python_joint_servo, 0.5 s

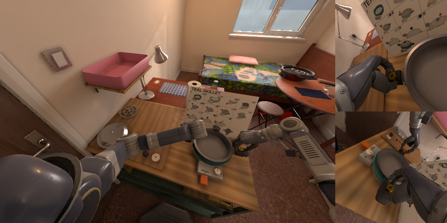R joints 51 64 -72 60 96 -89 -86, 515 -271 103, 0 1 -100, -3 100 1, 31, tips 15 23 124, 24 70 126, 6 70 125, -10 40 66, -21 39 59. L joints 8 49 -69 87 9 -98 79, 520 14 103, 0 -1 -100, -94 -35 0, 32, tips 15 -23 124, 24 -70 125, 7 -71 125, -10 -40 66, -21 -39 59. Torso joints 609. Base. Camera 112 23 675, 69 21 -69, 30 -96 0
right.servo_j([0.882, 1.119, -1.256, 1.053, 1.677, -1.557, -1.510])
right.gripper.move(0.031)
right.move_thumb(0.015, 0.023, 0.124)
right.move_index(0.024, 0.070, 0.126)
right.move_middle(0.006, 0.070, 0.125)
right.move_ring(-0.010, 0.040, 0.066)
right.move_little(-0.021, 0.039, 0.059)
left.servo_j([0.140, 0.858, -1.201, 1.511, 0.165, -1.703, 1.376])
left.gripper.move(0.032)
left.move_thumb(0.015, -0.023, 0.124)
left.move_index(0.024, -0.070, 0.125)
left.move_middle(0.007, -0.071, 0.125)
left.move_ring(-0.010, -0.040, 0.066)
left.move_little(-0.021, -0.039, 0.059)
torso.move(0.609)
base.move(0.000, 0.000, 0.000)

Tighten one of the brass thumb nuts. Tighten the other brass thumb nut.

right.servo_j([0.880, 1.122, -1.257, 1.054, 1.673, -1.560, -1.514])
right.gripper.move(0.004)
right.move_thumb(0.015, 0.028, 0.124)
right.move_index(0.024, 0.058, 0.126)
right.move_middle(0.006, 0.061, 0.125)
right.move_little(-0.021, 0.039, 0.060)
left.servo_j([0.126, 0.863, -1.204, 1.503, 0.157, -1.720, 1.385])
left.gripper.move(0.016)
left.move_thumb(0.015, -0.030, 0.124)
left.move_index(0.024, -0.060, 0.125)
left.move_middle(0.007, -0.061, 0.125)
left.move_little(-0.021, -0.038, 0.059)
